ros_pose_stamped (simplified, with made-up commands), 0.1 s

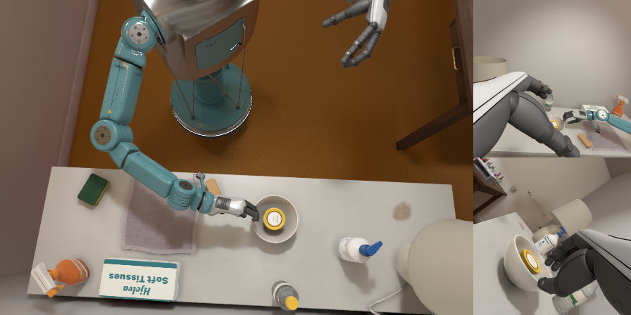R 700 -259 900, 53 27 -81, 53 64 56, 24, tips 15 27 124, 21 66 126, 4 66 125. L 509 104 1260, -16 -79 -59, -93 32 -18, 96, tips 15 12 123, 21 -106 124, 4 -106 125. Camera 741 -331 1893, -21 14 -97, 57 82 0
right_pose: {position: {x: 0.6998, y: -0.2586, z: 0.8996}, orientation: {x: 0.353, y: 0.882, z: 0.234, w: 0.207}}
right_gripper: {position: 0.0238}
right_thumb: {thumb_x: 0.0152, thumb_y: 0.0274, thumb_z: 0.1243}
right_index: {index_x: 0.0211, index_y: 0.0661, index_z: 0.1257}
right_middle: {middle_x: 0.0042, middle_y: 0.0663, middle_z: 0.1252}
left_pose: {position: {x: 0.5092, y: 0.1035, z: 1.2605}, orientation: {x: 0.481, y: -0.749, z: 0.326, w: 0.317}}
left_gripper: {position: 0.0960}
left_thumb: {thumb_x: 0.0151, thumb_y: 0.0119, thumb_z: 0.1231}
left_index: {index_x: 0.0212, index_y: -0.1056, index_z: 0.1243}
left_middle: {middle_x: 0.0041, middle_y: -0.1061, middle_z: 0.1253}

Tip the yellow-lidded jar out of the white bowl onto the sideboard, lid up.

right_pose: {position: {x: 0.7010, y: -0.2569, z: 0.8946}, orientation: {x: 0.353, y: 0.882, z: 0.234, w: 0.207}}
right_thumb: {thumb_x: 0.0151, thumb_y: 0.0272, thumb_z: 0.1244}
right_index: {index_x: 0.0210, index_y: 0.0660, index_z: 0.1258}
right_middle: {middle_x: 0.0042, middle_y: 0.0667, middle_z: 0.1258}
left_pose: {position: {x: 0.5092, y: 0.1034, z: 1.2605}, orientation: {x: 0.481, y: -0.749, z: 0.326, w: 0.318}}
